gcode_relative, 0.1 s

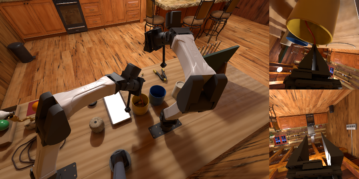R 419 -349 302, 88 23 -42, -27 96 -4, 45. L 267 -228 112, 26 -65 -72, 84 52 -16, 3. Camera -90 -32 641, 58 -27 -77, -41 -91 0

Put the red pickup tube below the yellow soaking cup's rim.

T2 G91 G1 X-1.5 Y-1.1 Z-1.8 A1.6 B-2.3 C-2.9 S0.0
